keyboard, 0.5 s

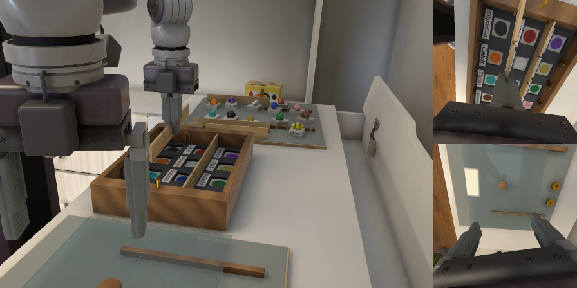R -116 190 298, 0 100 0, 100 0 6, 94. L -80 257 741, 0 100 0, 99 0 -17, 3. Base. Camera 361, 1 37 93, 100 -2 0

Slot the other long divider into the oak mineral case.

L> a5 f10 s13 k2 e2 j1 x3
